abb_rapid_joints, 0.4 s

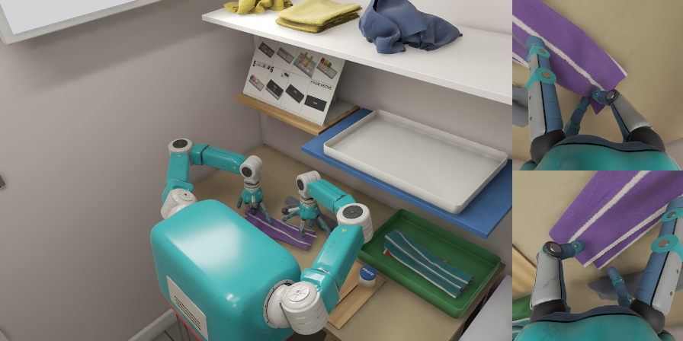R joints 101 10 -84 66 -78 83 -124, 444 73 34, -9 -3 -100, 94 32 -9, 49, tips 0 -31 123, 96 0 109, 0 31 123, -96 0 109. L joints 68 75 -60 129 -86 89 -103, 353 275 49, -9 -1 -100, -99 -15 9, 0, tips 0 -6 120, 85 0 117, 0 -20 121, -75 0 122. Torso joints 305. Base. Camera -380 -707 1153, 50 63 -59, 74 -66 -8
T_ROB_R: MoveAbsJ [101.1,9.7,-84.3,66.3,-78.0,82.9,-123.6], vmax, fine, tool0;
T_ROB_R: g_MoveTo 49.5;
T_ROB_R: Set_thumb [0.0,-31.4,123.1];
T_ROB_R: Set_index [95.9,0.0,108.7];
T_ROB_R: Set_middle [0.0,31.4,123.4];
T_ROB_R: Set_ring [-95.9,0.0,108.9];
T_ROB_L: MoveAbsJ [67.8,75.0,-59.9,129.2,-86.0,89.0,-102.8], vmax, fine, tool0;
T_ROB_L: g_MoveTo 0.4;
T_ROB_L: Set_thumb [0.0,-6.5,119.5];
T_ROB_L: Set_index [85.2,0.0,117.4];
T_ROB_L: Set_middle [0.0,-20.3,121.3];
T_ROB_L: Set_ring [-75.1,0.0,121.8];
Set_torso [304.9];
Set_base [0.0,0.0,0.0];

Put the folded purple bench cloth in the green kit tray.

T_ROB_R: MoveAbsJ [100.1,8.6,-84.9,64.6,-78.8,82.1,-124.5], vmax, fine, tool0;
T_ROB_R: g_MoveTo 49.2;
T_ROB_R: Set_thumb [0.0,-31.3,123.0];
T_ROB_R: Set_index [96.0,0.0,108.6];
T_ROB_R: Set_middle [0.0,30.9,123.4];
T_ROB_R: Set_ring [-96.6,0.0,108.5];
T_ROB_L: g_MoveTo 0.0;
T_ROB_L: Set_thumb [0.0,-17.3,111.4];
T_ROB_L: Set_index [85.1,0.0,117.6];
T_ROB_L: Set_middle [0.0,-1.6,111.7];
T_ROB_L: Set_ring [-75.4,0.0,121.6];
